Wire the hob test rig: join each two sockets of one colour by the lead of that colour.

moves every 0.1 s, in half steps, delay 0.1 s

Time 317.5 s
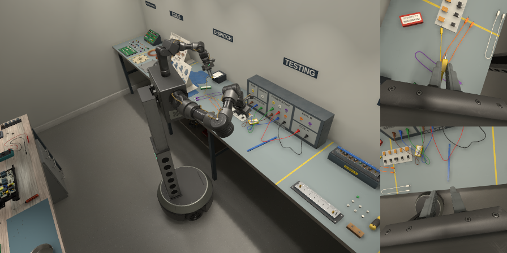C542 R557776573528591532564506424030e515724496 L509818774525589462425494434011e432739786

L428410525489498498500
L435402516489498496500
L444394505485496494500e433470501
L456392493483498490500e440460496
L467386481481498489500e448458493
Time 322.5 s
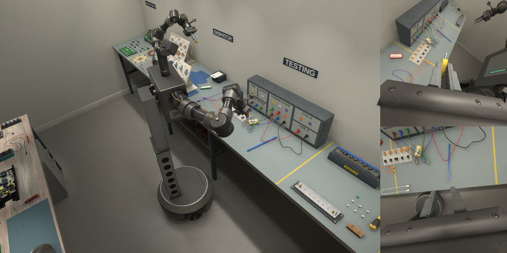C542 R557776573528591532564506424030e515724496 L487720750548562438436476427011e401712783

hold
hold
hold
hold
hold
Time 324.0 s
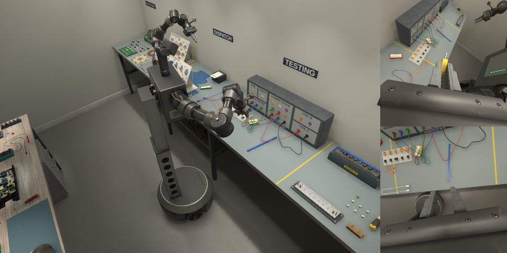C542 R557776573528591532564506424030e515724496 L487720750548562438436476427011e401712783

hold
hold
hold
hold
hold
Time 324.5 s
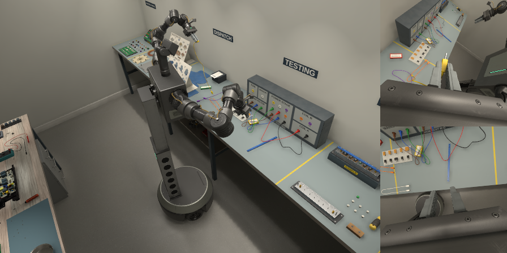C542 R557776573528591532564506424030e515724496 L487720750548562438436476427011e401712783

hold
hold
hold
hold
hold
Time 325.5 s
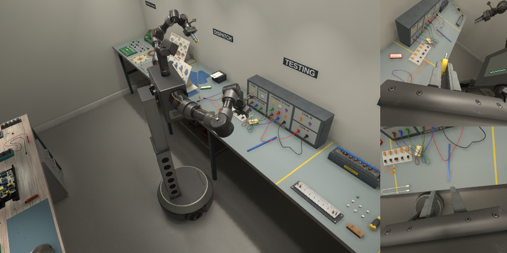C542 R557776573528591532564506424030e515724496 L487720750548562438436476427011e401712783

hold
hold
L507490488503500502500
L514478471507500504500
L527464449513500505500
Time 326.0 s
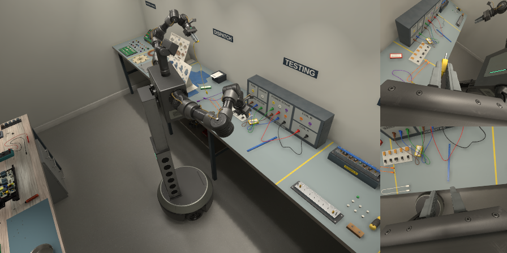C542 R557776573528591532564506424030e515724496 L488720750548563438436476427011e401712783

L534454432517498507500e540428475
L541446420521498507500e549412463
L541444413520498509500e555406453
L539446407521498507500
L538450406519496506500
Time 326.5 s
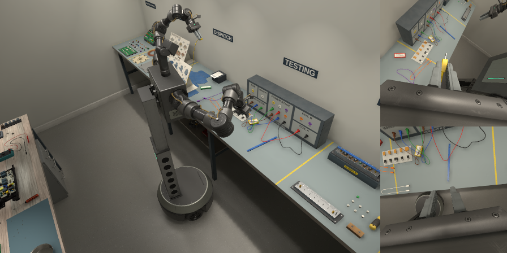C542 R557776572528591532564506424030e515724496 L496708733544574449438483423011e412693776

L532456403518496505500
L530460400515496506500
L527464393516496504500
L525466392514496503500e545432422
L520472389512496502500e541438417
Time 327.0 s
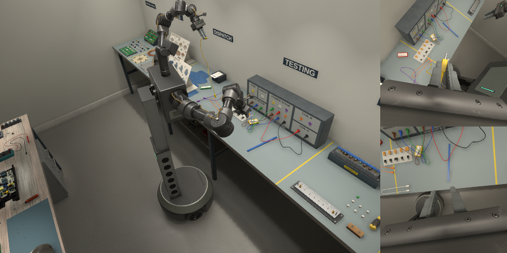C542 R557776573528591532564506424030e515724496 L504698709541583462442492419011e427674759

L515478389511494502500e538446418
L510482386511494502500e540452414
L506486388509494501500e535456414
L506490393508494502500e533462415
L506492402506494501500e527468416
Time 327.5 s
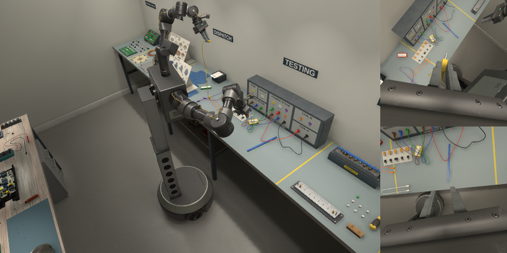C542 R557776572528591532564506424030e515724496 L508692681540588474446499416011e437660738

L504494421504496500500
L502496444503498499500
L500498472
hold
hold
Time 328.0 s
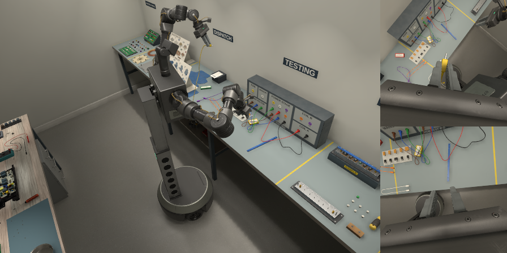C542 R557776572528590532564507424030e515724496 L509691662541589479449503414011e441655723

hold
hold
hold
hold
B500500499
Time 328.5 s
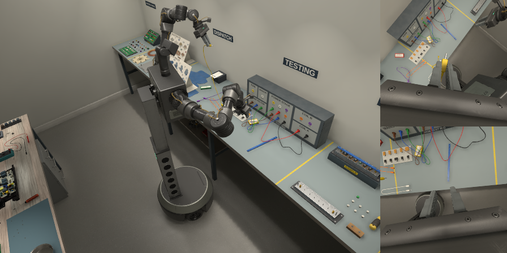C542 R557776573528591532564506424030e515724496 L509691663541589478449502414011e442655723

B500500494
B500500486
B500500476
L500498496 B500500469
R499500495 B500500461
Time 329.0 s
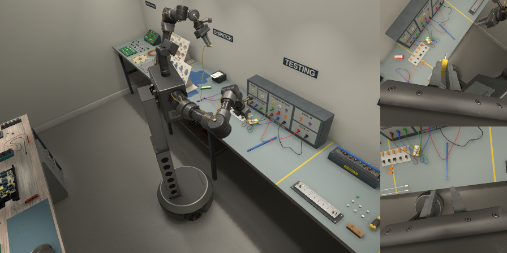C542 R555776568529591530562506422030e510724493 L510691661540589476446502416011e445655722

B500500454
B500500446
R498500499 B500500441
B500500435
L498500499 B500500431
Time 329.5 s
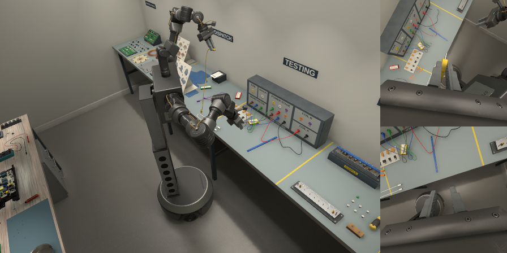C542 R543776545534591525547506412030e485724479 L515691643535589470432502427011e461655716

B500500426
B500500421
B500500419
B500500415
R497498501 B500500414
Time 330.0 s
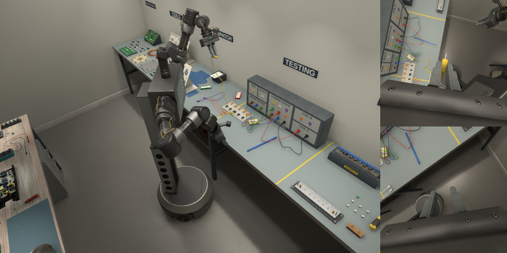C542 R516776514540591515521506403030e442724467 L516691617526589462415502448011e484655702

B500500413
B500500413
B500500413
B500500416
B500500419
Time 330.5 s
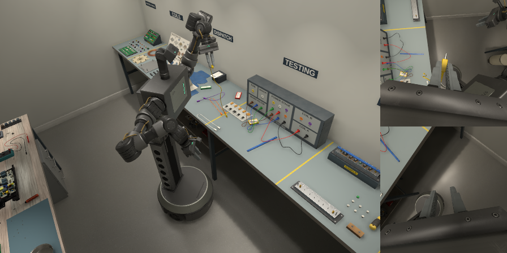C542 R476776490542591502490506401030e392724468 L508691587512589456403502477011e504655678

B500500422
B500500425
B500500431
R502500501 B500500435
B500500443
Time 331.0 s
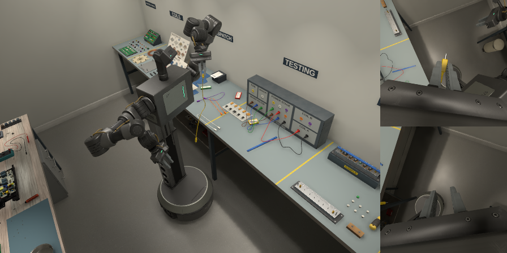C542 R440776480542590491465507406030e349724482 L496691566501589454400502503011e515655652

B500500449
B500500455
B500500462
R503498502 B500500470
B500500478
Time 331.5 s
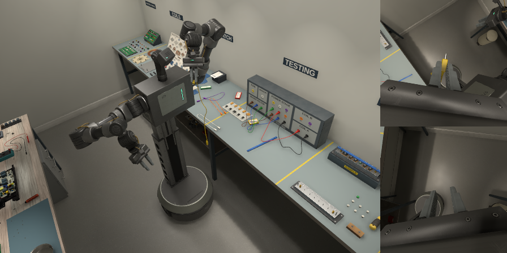C542 R409776479539590482447506416030e324724497 L482691552491589455403502523011e519655635

B500500486
R504500500 L503500502
B505500500
L503500502 B514500501
B525500500
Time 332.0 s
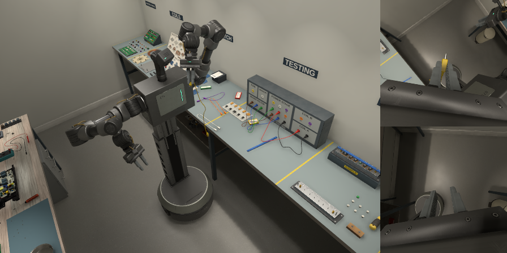C542 R403776480538590481443506418030e319724501 L478691549489589455404503528011e519655630

B535500500
B545500500
B553500500
B559500500
B564500499
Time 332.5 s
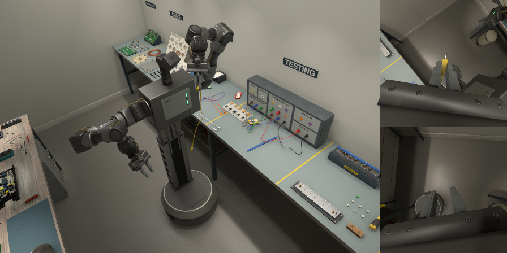C542 R415776464538590481443506418030e330724485 L490691534489589455404502528011e531655614

B568500499
B571500499
B570500500
B570500499
B566500499
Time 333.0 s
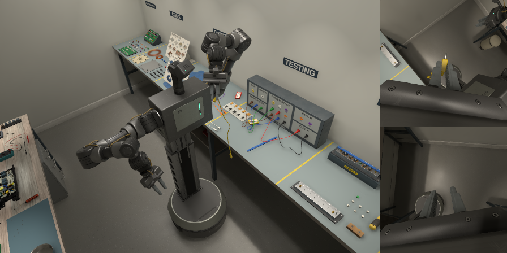C542 R435776434538590481443506418030e350724456 L510691504489589455404502528011e551655585

B562500499
B557500500
B550500500
B541500500
B531500500
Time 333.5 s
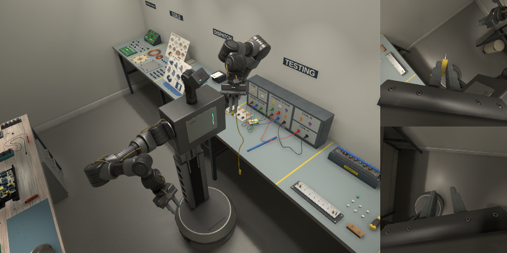C542 R453776408538591481443506418030e368724431 L529691478489589455404502528011e569655559

B521500500
B510500500
B502500502
B499500508
B499500516
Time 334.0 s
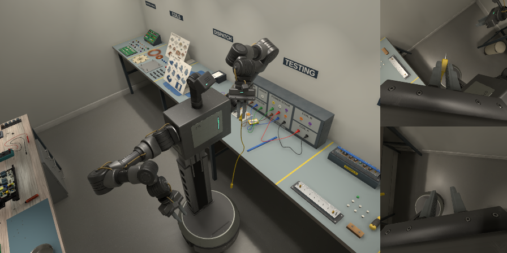C542 R459776400538591481443507418030e374724423 L534692470489589455404502528011e575655551

B500500524
L509502496 B500500531
R506502497 B501500539
R504500500 B500500546
B500500552
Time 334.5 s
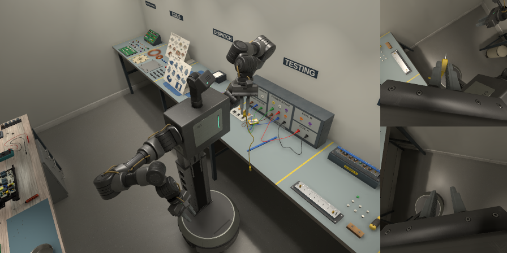C542 R472776400539591484450507413030e386724414 L541691476493589454402502519011e574655560

B500500558
L500498504500498500500 B500500563
B500500568
R503500499 B500500573
B500500577
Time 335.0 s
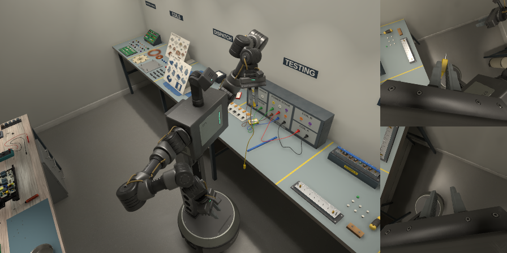C542 R504776403542590493470506405030e417724398 L555691492504589454400502496011e569655581

B500500581
R501498503 B500500583
B500500584
B500500586
R499500502 L499500502 B500500587
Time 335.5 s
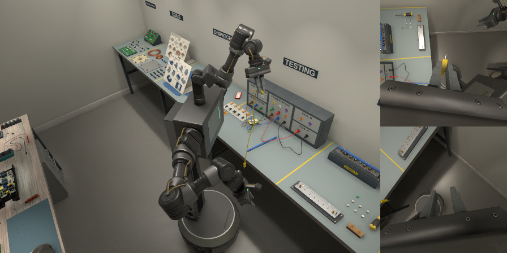C542 R546776417542591506499506400030e463724387 L568691518517589457405502468011e555655607

B500500587
B500500587
B500500583
B500500583
B500500580
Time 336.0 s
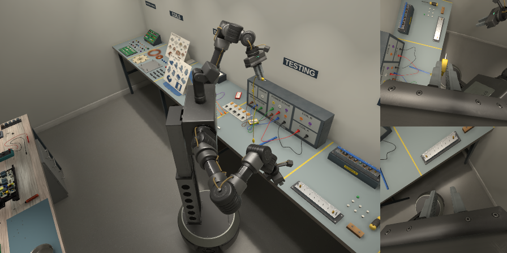C542 R582776445538591518530506405030e514724391 L572691548529589464420502440011e533655629

B500500576
B500500573
B500500566
B500500562
B500500557
